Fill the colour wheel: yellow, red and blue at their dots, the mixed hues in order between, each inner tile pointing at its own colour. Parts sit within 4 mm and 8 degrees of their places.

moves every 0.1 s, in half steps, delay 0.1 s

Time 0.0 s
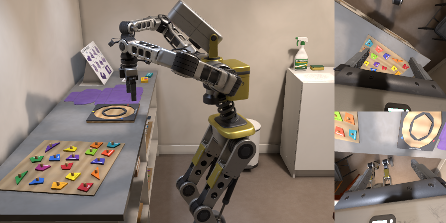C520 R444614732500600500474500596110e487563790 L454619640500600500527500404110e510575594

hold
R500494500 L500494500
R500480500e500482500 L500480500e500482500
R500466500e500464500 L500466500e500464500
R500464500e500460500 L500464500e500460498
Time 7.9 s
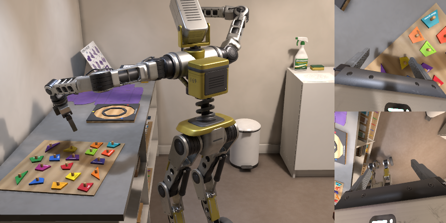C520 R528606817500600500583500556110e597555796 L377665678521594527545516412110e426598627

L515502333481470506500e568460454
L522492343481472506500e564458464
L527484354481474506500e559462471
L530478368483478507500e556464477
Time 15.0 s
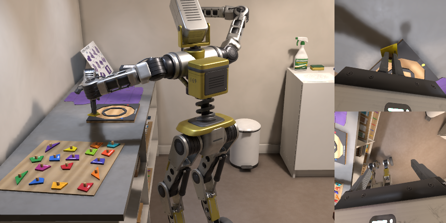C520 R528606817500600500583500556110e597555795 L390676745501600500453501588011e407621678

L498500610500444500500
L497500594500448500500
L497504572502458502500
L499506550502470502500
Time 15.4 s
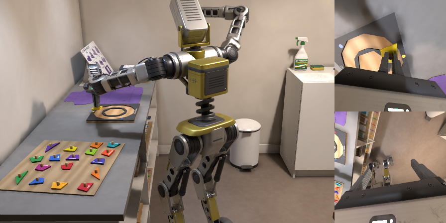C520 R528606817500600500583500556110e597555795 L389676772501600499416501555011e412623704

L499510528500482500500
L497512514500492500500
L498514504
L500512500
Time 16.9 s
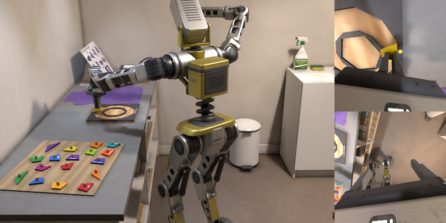C520 R528606817500600500583500556110e597555795 L388682780500600500408500538011e417624714

hold
hold
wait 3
L500504500
L500508500
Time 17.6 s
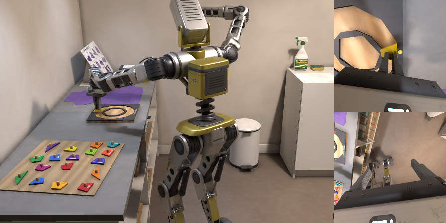C520 R528606817500600500583500556110e597555795 L388683780500600500408500538011e417624715

L502512500
L500514500
L500512500
hold
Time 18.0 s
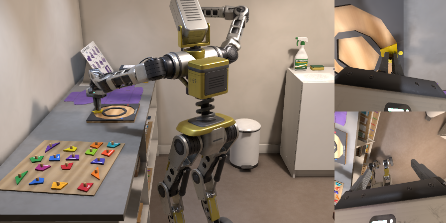C520 R528606817500600500583500556110e597555795 L388685780500600500408500538011e417625715

L500502500
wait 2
L500492500
L500484500
L500484500
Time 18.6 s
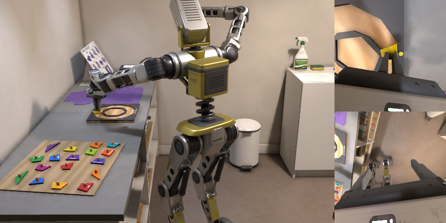C520 R528606817500600500583500556110e597555795 L388686780500600500408500538011e417625715

L500490500
hold
hold
hold
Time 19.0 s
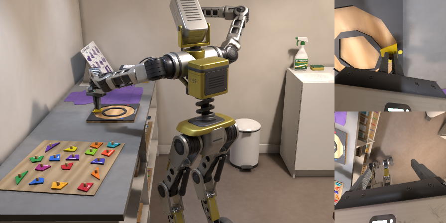C520 R528606817500600500583500556110e597555795 L388683780500600500408500538011e417624715

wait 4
L500502500500498502500
L500506500498498504500
L498512500
L500514500500500502500
L500512498
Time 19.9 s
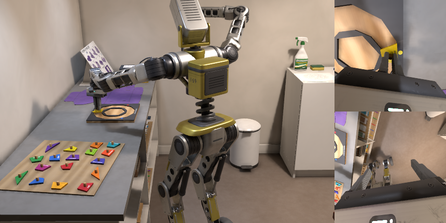C520 R528606817500600500583500556110e597555795 L388684781498600499407499537011e417624715

L500510500
hold
L500502500
hold
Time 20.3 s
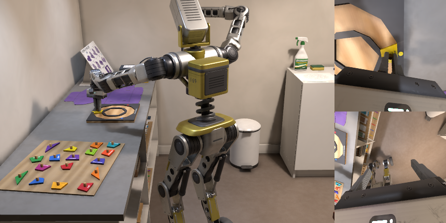C520 R528606817500600500583500556110e597555795 L388686781498600499407499538011e418625715

hold
L500492500
L500484500
L500482500
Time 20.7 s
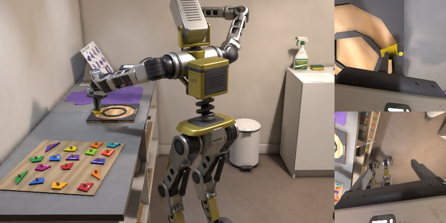C520 R528606817500600500583500556110e597555795 L388686780498600499407498537011e417625715

L500490500
L500496500
hold
hold
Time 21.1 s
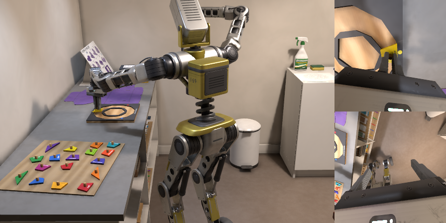C520 R528606817500600500583500556110e597555795 L388683780498600499407498537011e417624714

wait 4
L500504500500498500500
L500508500
L500512500
L500514500
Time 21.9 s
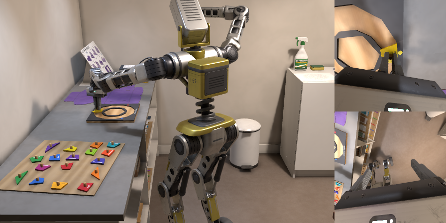C520 R528606817500600500583500556110e597555795 L388684780498600499407498537011e417624715

L500512500
L500506500
L500502500
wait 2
L500502500500500500517
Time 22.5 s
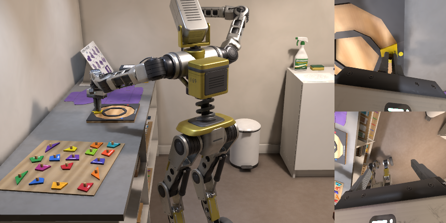C520 R528606817500600500583500556110e597555795 L388686780498600499407498537011e418625715

hold
hold
hold
L498490500
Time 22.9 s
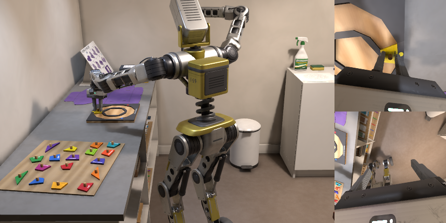C520 R528606817500600500583500556110e597555795 L388686780498600499407499537028e418625715

L498474500
L500464496500502500500
L503464488500508500500
L503472472500516500500
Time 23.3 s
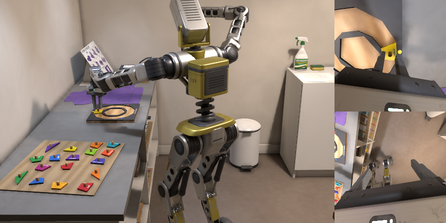C520 R528606817500600500583500556110e597555795 L388681780498600499408498538028e416624714

L505484448500524500500
L509494424500532500500
L511498403500536498500
L512500389500538498500
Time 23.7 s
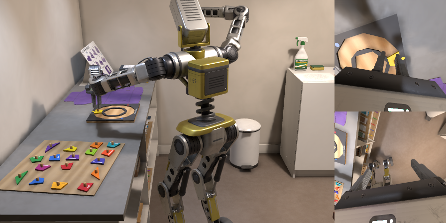C520 R528606817500600500583500556110e597555796 L390677767497600500417498556028e411624700

L513500381500538498500
L515500379500538498500
L515502379498540500500
L513502379498540500500
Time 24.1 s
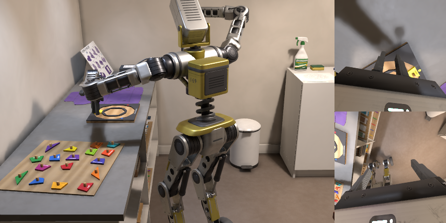C520 R528606817500600500583500556110e597555796 L392677743498600501434498575028e407621672

L513500379500538498500
L515500379500538498500
L515500379498538498500
L513500379498538498500
